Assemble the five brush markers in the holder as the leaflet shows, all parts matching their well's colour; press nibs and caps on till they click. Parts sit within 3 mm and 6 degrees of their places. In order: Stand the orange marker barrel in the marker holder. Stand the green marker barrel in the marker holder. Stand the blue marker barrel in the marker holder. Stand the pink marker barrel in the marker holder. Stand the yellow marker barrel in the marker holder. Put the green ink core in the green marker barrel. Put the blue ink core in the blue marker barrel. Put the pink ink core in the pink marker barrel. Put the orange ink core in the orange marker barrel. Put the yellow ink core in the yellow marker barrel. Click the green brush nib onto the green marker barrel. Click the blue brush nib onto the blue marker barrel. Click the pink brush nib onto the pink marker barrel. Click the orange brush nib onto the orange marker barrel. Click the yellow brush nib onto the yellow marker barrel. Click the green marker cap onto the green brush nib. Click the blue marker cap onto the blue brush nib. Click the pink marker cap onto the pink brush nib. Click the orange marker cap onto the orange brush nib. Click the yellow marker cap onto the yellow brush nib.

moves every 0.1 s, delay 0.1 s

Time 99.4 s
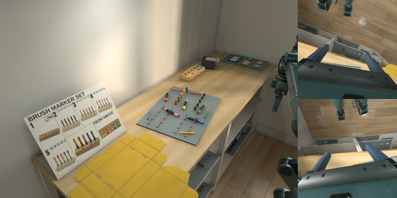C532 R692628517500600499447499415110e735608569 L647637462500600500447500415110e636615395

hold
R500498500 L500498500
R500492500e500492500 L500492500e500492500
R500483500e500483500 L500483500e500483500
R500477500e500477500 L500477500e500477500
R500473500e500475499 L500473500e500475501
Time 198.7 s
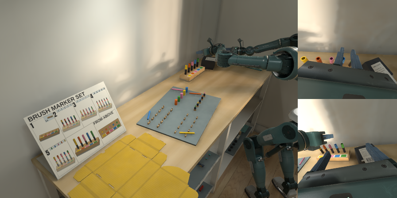C532 R642648674412517545545500589110e757612623 L598649671442537572578500563022e613620559

B476532500
B474534500
L500500500 B473536500
B472537500
B471538500
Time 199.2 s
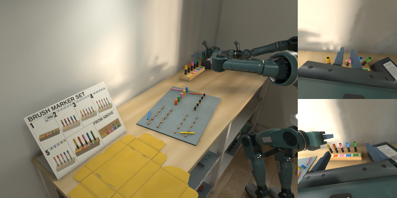C532 R629648656412517545545500589110e743612606 L585649654442537572578500563022e600620542

B470539500
B470540500
B470540500
B470539500
B470538500
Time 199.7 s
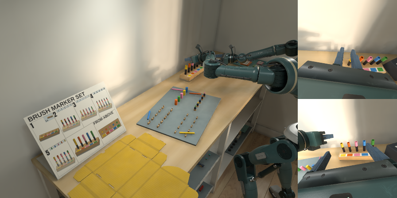C532 R613648636412517545545500589110e728612585 L570649633442537572578500563022e584620521

B471537499
B473536499
B474535500
B476532500
B478530500
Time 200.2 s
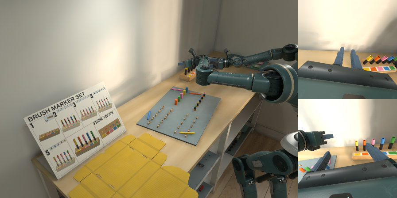C532 R599648616412517545546500589110e713612566 L555649614442537572578500563022e569620501

B480527500
B482524500
B484520500
B487517500
B490513500
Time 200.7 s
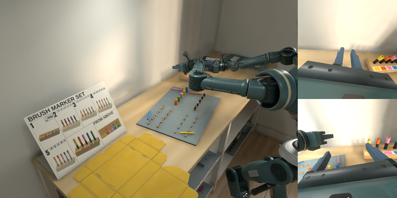C532 R588648602412517545546500589110e702612552 L544649600442537572578500563022e559620488

B492510500
B495506500
hold
hold
L500500500500500500494
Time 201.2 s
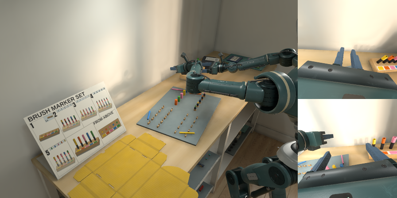C532 R585648598412517545546500589110e699612547 L541649595442537572578500563022e555620483

L498499496499498499500
L495498492497495498500
L492498487495490495500
L490500482494487494500
L489502479493485493500
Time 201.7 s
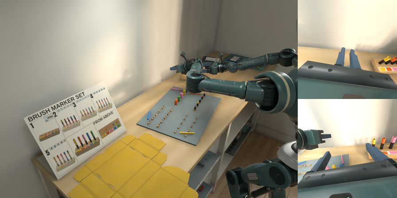C532 R585648598412517545545500589110e699612548 L539649593438542566573500568016e555618483

L488504477493484492500
L488505477494484491500
L488506476494484490500
L488506476494484490500
L489506476495484490500
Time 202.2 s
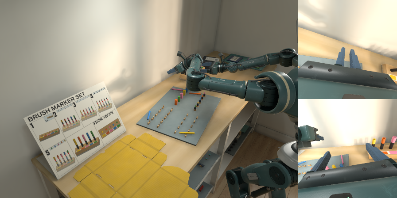C532 R585648598412517545545500589110e699612548 L533651581430558542551500586016e555617484

L489507477496484490500
L489507477496484490500
L490507477497484490500
L491507477498483489500
L491508477498484489500
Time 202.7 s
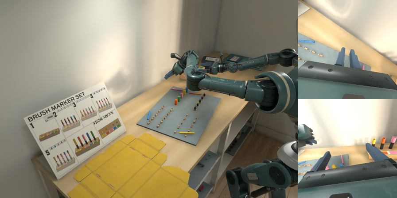C532 R585648598412517545546500589110e699612548 L527654568434573517524500597016e556616484

L491508477498484489500
L491507478499484489500
L491507478500484489500
L491508478501484489500
L491508478501484489500
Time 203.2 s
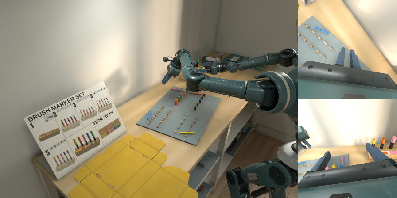C532 R585648598412517545546500589110e699612548 L522658556449586497494500600016e555617483

L491507479502484489500
L492507480503484490500
L492508480503484490500
L492508480504484490500e495499489
L492508480505484490500
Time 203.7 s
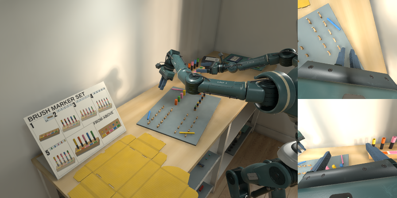C532 R585648598412517545545500589110e699612548 L517662545469594489465500594016e553618479

L491507480505484491500
L491508481505484491500
L491508482506484491500
L491508481507484491500
L491507481508485492500
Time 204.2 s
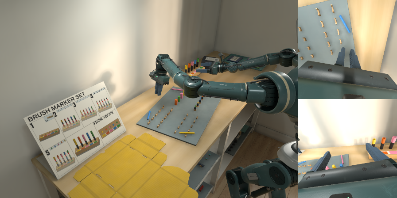C532 R585648598412517545545500589110e699612548 L513666535489599492439500579016e550619471

L491508482508485492500
L491508483508484493500
L491508483508484493500
L490508482509484494500
L489509482510484495500
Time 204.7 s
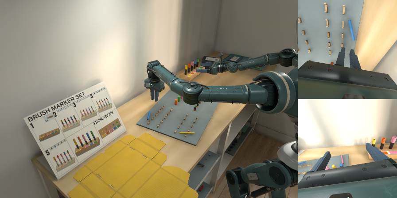C532 R585648598412517545545500589110e699612548 L508670526504600505419500559016e548620460

L490509483510484495500
L490510483510485495500
L489511484510485496500
L489513484510485497500
L490514486509486497500
